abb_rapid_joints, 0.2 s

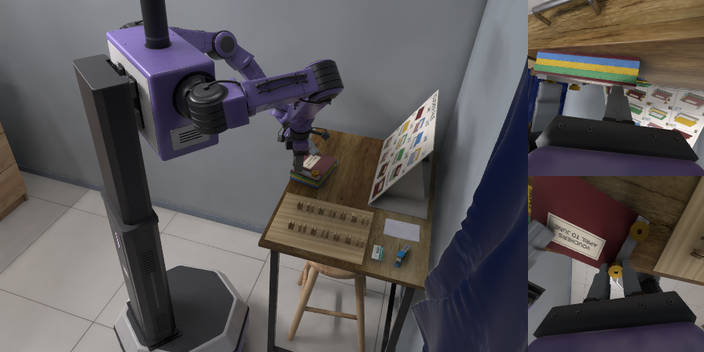R joints 99 15 43 92 -66 -53 -69, 468 -87 63, 1 0 -100, -46 -89 0, 24. L joints 83 0 23 54 79 -49 -128, 578 -41 56, 17 -86 -49, 98 19 1, 0. Torso joints 813. Base. Camera -339 -1093 992, 44 66 -61, 84 -54 1
T_ROB_R: MoveAbsJ [99.1,15.2,42.9,92.3,-66.3,-53.1,-69.2], vmax, fine, tool0;
T_ROB_R: g_MoveTo 24.3;
T_ROB_L: MoveAbsJ [82.8,0.2,23.1,53.8,78.8,-48.7,-127.9], vmax, fine, tool0;
T_ROB_L: g_MoveTo 0.0;
Set_torso [812.6];
Set_base [0.0,0.0,0.0];

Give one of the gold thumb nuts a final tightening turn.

T_ROB_R: MoveAbsJ [102.3,10.9,37.7,91.7,-61.1,-48.0,-35.0], vmax, fine, tool0;
T_ROB_R: g_MoveTo 0.0;
T_ROB_L: MoveAbsJ [82.2,-0.4,22.5,52.7,78.3,-48.6,-127.0], vmax, fine, tool0;
